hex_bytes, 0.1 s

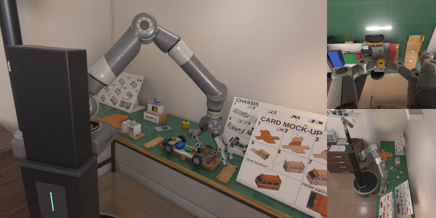R 236 475 818, -1 100 0, 76 1 -65, 17, tips 0 -22 158, 30 104 172, 0 18 160, -30 101 173. Base. Camera 539, 2 33 95, 100 -7 0

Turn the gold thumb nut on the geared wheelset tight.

7FA80280080C804A8AFBE8008008008007EC80D8007F47F4800800800800800800
